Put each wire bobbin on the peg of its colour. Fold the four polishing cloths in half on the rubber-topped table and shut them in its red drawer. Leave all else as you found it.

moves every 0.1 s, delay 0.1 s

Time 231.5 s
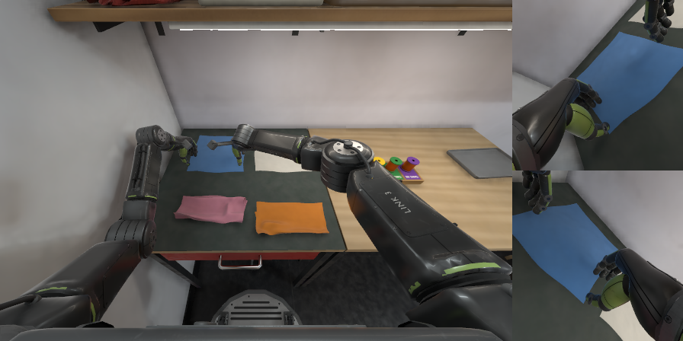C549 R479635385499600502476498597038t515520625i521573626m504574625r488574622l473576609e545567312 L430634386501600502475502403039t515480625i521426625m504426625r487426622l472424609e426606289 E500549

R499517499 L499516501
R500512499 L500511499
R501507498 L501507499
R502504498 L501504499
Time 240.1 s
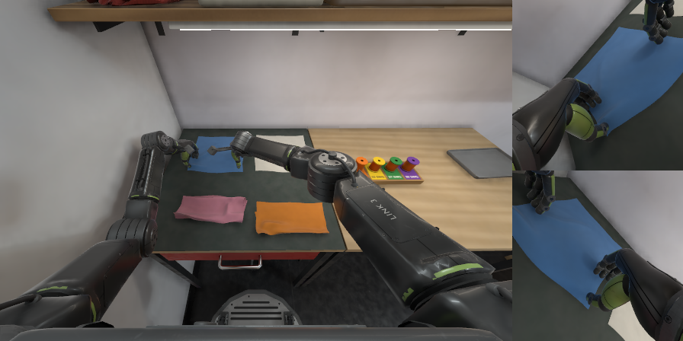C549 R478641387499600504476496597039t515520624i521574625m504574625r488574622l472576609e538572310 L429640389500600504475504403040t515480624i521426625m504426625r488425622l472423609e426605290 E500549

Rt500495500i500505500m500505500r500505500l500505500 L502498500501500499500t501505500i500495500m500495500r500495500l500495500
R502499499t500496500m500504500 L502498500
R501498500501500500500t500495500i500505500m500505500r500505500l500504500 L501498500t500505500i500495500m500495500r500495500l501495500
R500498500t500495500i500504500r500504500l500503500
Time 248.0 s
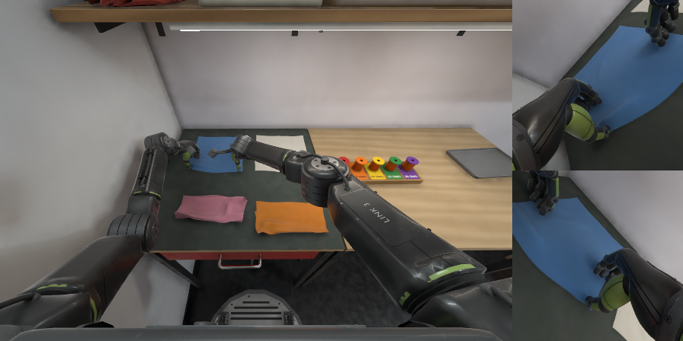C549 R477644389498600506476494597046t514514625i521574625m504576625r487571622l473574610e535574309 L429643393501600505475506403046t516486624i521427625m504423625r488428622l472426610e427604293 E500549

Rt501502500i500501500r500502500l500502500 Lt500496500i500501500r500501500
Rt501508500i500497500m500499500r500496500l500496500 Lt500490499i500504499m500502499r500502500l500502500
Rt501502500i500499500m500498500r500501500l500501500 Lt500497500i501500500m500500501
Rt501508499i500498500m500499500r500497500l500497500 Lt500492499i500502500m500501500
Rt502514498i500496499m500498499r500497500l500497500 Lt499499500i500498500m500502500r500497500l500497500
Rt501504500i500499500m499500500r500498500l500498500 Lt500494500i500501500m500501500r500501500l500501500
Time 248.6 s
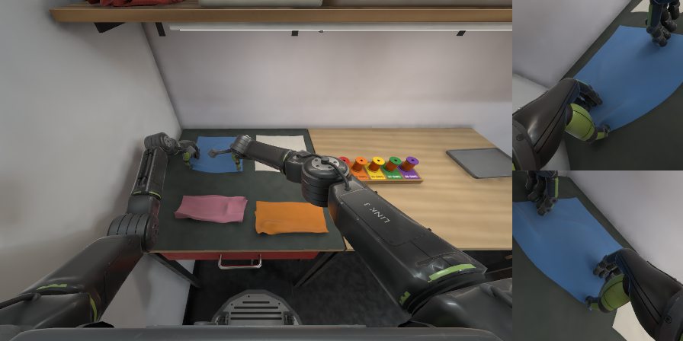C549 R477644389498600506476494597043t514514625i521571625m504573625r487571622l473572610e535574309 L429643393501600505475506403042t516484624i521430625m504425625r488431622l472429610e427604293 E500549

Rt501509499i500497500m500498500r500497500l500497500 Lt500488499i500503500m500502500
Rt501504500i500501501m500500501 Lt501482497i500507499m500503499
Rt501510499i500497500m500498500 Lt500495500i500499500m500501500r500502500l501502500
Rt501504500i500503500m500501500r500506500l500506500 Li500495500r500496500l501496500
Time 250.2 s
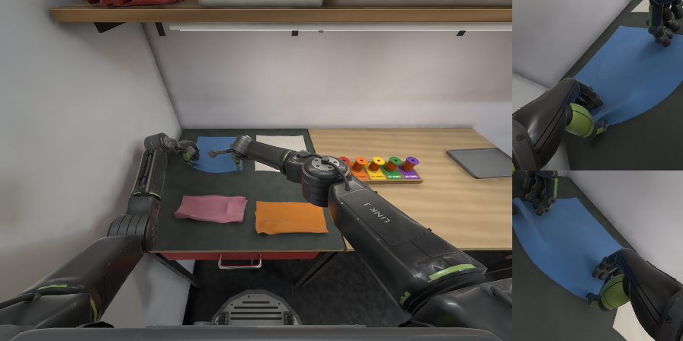C549 R477644389498600506476494597033t515520625i521566625m504570625r487564622l472566609e535574309 L429643393502600506475506403028t515474624i521432625m504430626r488435622l473433609e427604293 E500549

Rt501511498i500496499m500498499 Lr500496500
Rt501505500i500503500m500499500r500505500l500505500
Rm500500501
Rt501505500m500501501
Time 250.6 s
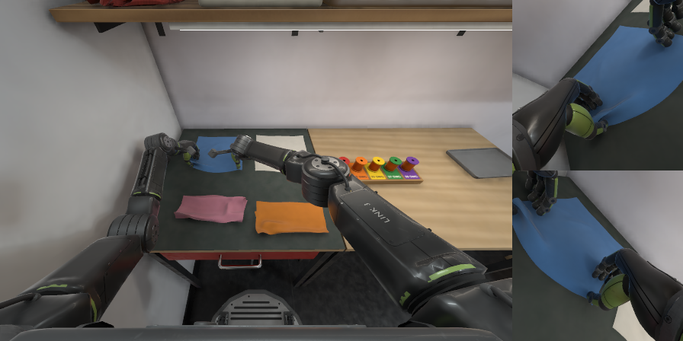C549 R477644389498600506476494597029t515523625i521566625m504568625r487566622l472567609e535574309 L429643393502600506475506403028t515475624i521432625m504432625r488431622l473430609e427604292 E500549

Lt500499500i500501500r500505500l500505500
Rt501506499 Lt500494499i500503499m500501499
Rm500500499 Lt500499500i500501500m500501500
Rt501507499 Lt500494499i500503500m500501500r500502500
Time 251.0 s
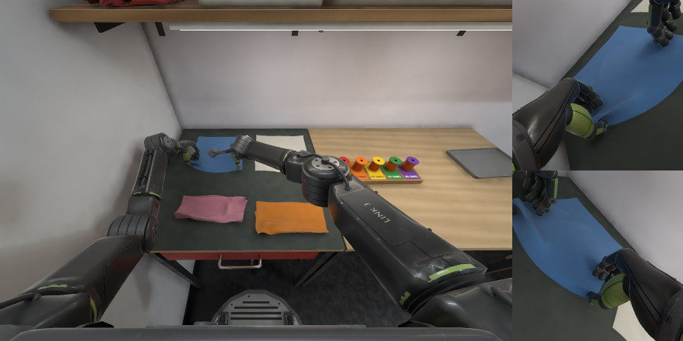C549 R477644389498600506476494597031t515523625i521568625m504569626r487569622l472571609e535574309 L429643393502600506475506403027t515474624i521433625m504432625r488435622l472434609e427604292 E500549

Rt501507499 Lt501489498i500504499m500502500
Rt501508499 Lt501486497i500506498m500503499r500501500
Lt500500501i500500501m500500501r500502500l500502500
Lt499506502i500497502m500500501r500496500l500497500
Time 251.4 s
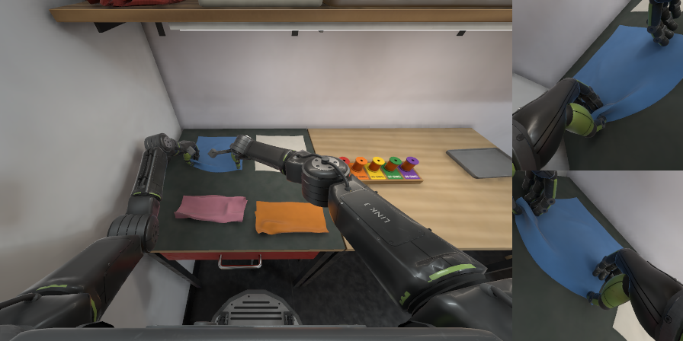C549 R477644389498600506476494597030t514523625i521568625m504568625r487569622l472571609e535574309 L429643393501600506475506403014t516465622i521438624m504434624r488437622l473435609e427604292 E500549

Rt502509498 Lt499510502i500496501r500496500
Lt500506502i500501500r500499500l500499500
Rt502509498 Li500501500m500502500r500501500l500500501
Lt500501501i500503500m500504500r500503500l500503500
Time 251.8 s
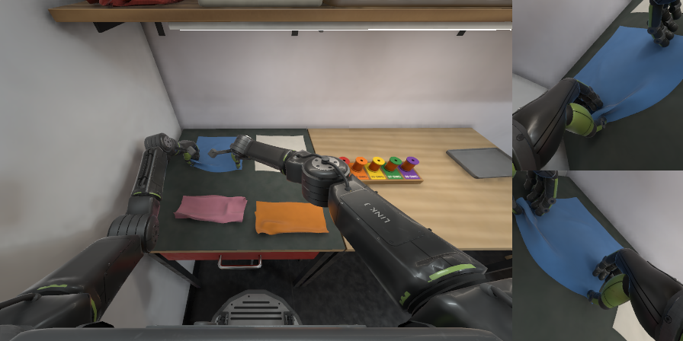C549 R477644389498600506476494597027t515526624i521568625m504568625r487569622l472571609e535574309 L429643393502600506475506403019t515469624i521435625m504434626r488435622l472433609e427604292 E500549

Lt500498499m500502499r500506500l500506500
Lt500499501i500504500m500504500r500504500l500504500
Lt500498500i500502500m500501500r500505500l500505500
Rt500503500 Lt501493498i500504498m500502499
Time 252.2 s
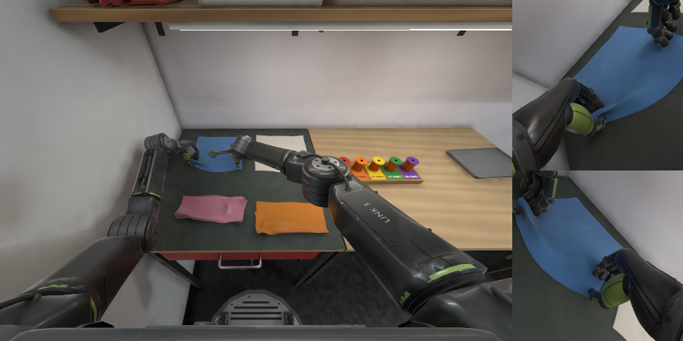C549 R477644389498600506476494597025t516528624i521568625m504568625r487569622l472571609e535574309 L429643392502600506475506403015t515467624i521438625m504437625r488440622l472438609e427604292 E500549

Rt500502500 Lt501486496i500507498m500504499r500504500l500504500
Rt500501500 Lm500504499
hold
Rt500500501 Li499504499m500503499r500501500l500501500
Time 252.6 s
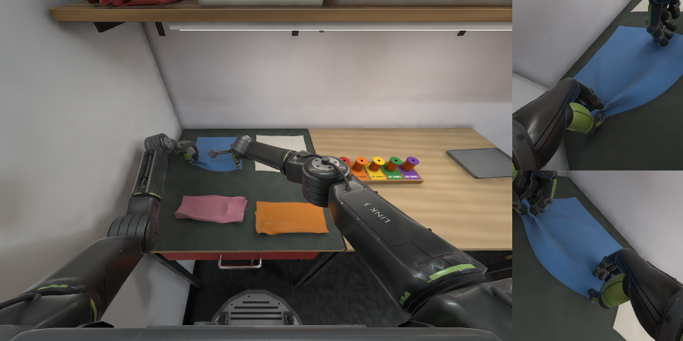C549 R477644389498600506476493597025t515528624i521568625m504568625r487569622l472571609e535574309 L429643392502600506475506403002t517458622i521443624m504440625r488444622l472442609e427604292 E500549

Lt500494498i499505499m500504499r500502500l500502500
Rt500499500 Lt500493498
Rt500499500 Li500505498
Rt500498500 Lt500492497i500506498m500504499r500502500l500501500
hold
Rt500498500
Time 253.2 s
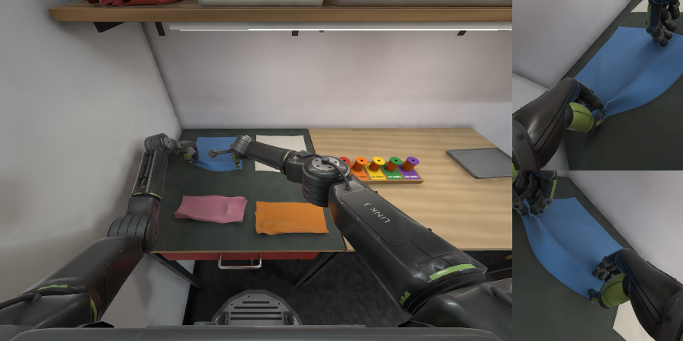C549 R477644389498600506476493597026t515528624i521568625m504568625r487569622l472571609e535574309 L429643392502600506475506403001t517458623i521443625m504441625r488445622l472444609e427604292 E500549

Rt500497500
hold
Rt500497501
Rt500494501i500502500m500502500r500502500l500503500
R501501500t500493501
R501501501499500500500t499489501i500505500m500505500r500505500l500505500 Lm501504498
R501501500t499489501
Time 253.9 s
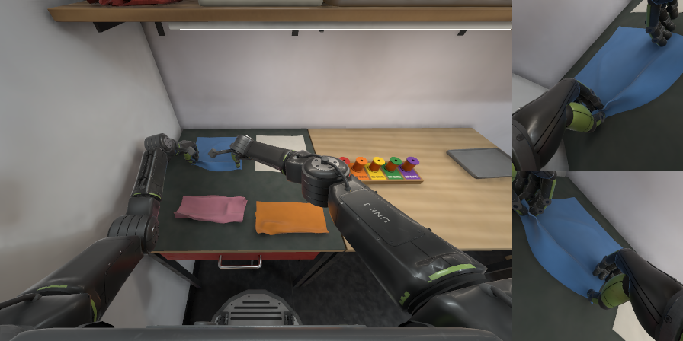C549 R477644389498600507476493597029t516525624i521570625m504570625r487570622l472573609e534574309 L429643392502600506475506403001t517458622i521443625m503441625r487446622l472444609e427604292 E500549

R501502500t499487500i500505500m500505500r500505500l500505500
R501502500t499487500l500503500 Lm500504499
R501502499t499485500i500505500m500505500r500505500l500505500
R501502499i500503500l500503500
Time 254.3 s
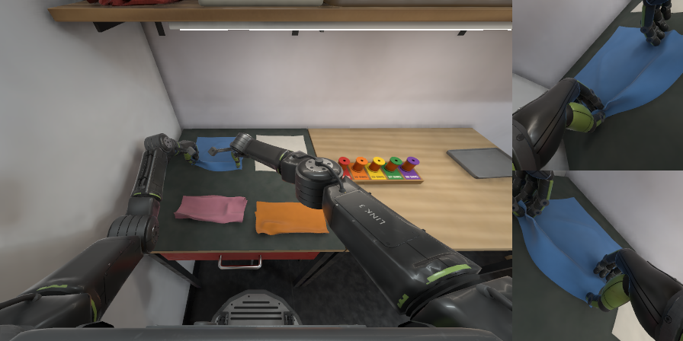C549 R477644391498600506476494597041t516519624i521575625m504575625r487576622l472578609e531574307 L429643392502600506475506403001t517458622i521443625m504441625r487446622l472444609e427604291 E500549

R501502499499500499500t499488500
R501503498498500499500
R502503496498500500500t499491500
R502503496499500500500
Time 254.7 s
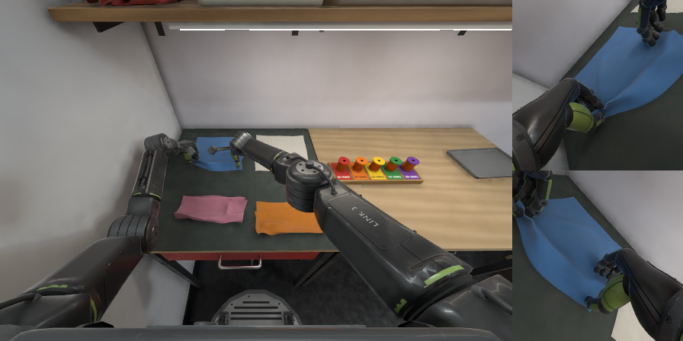C549 R476644392499600504476496597050t515513624i521578625m504579625r487579622l472581609e525574305 L429643392502600506475506403001t517458622i521443625m504441625r487446622l472444609e427604291 E500549

Rt499492500
Rt499494501 Ll501501500
hold
Rt500500501i500499500r500494500l500495500
Rt500506500i500497500m500499500
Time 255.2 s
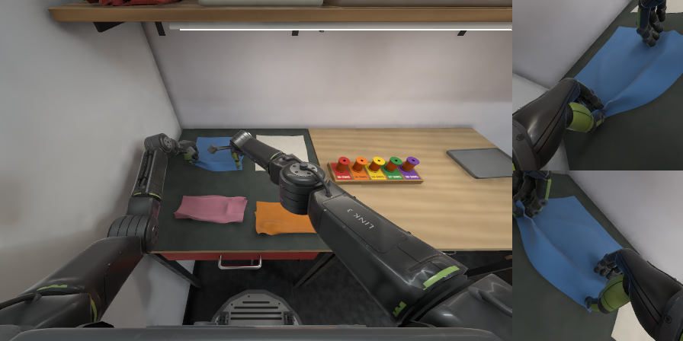C549 R476644392499600503476497597050t515513624i521578625m504579625r487579622l472581609e523574304 L429643392502600506475506403001t517458622i521443625m504441625r487446622l473445609e427604292 E500549

Rt500501500i500499500m500500501
Rt501507499i500497500m500498500r500498500l500497500
Rt500502500i500499500m500499500r500498500
Rt501508499i500496499m500498499
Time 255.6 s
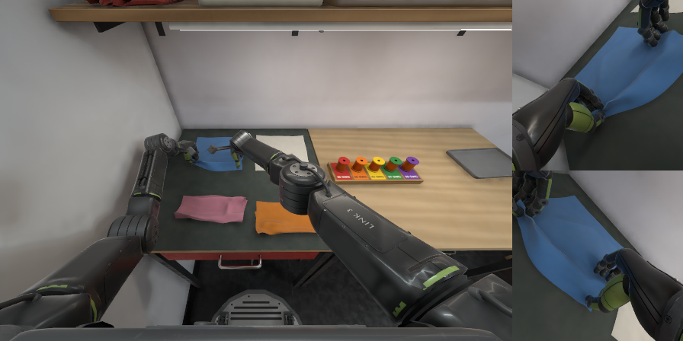C549 R476644392499600503476497597047t515515624i521576625m504578626r487573622l472576609e523574305 L429643392502600506475506403001t517458622i521443625m504441625r487446622l473445609e427604292 E500549

Rt500502500i500499500r500498500l500498500
Rt501507500i500498500m500498500
R502502498t500503500i500501500m500500501
Rt501509499i500497500m500499500
Rt501503500i500500501r500499500
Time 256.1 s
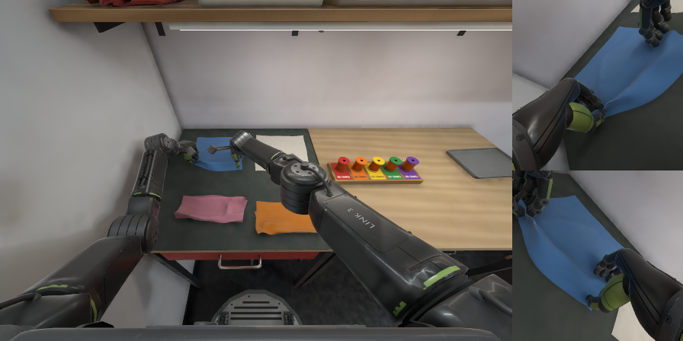C549 R476644391499600503476497597043t514516624i521573625m504576625r487571622l472573609e523574305 L429643393502600506475506403001t517458622i521443625m504441625r487446622l473445609e427604292 E500549

Rt501509499i500497500m500498499l500499500
Rt501503500i500501500m500500501r500499500
Rt501508499i500497499m500499500r500499500l500498500
Rt501503500i500499500m500501500l500499500
Rt501508500i500497500m500499500r500499500l500499500
Rt501514498i500495499m500498499
Rt502517498i500494499m500496500r500499500l500499500
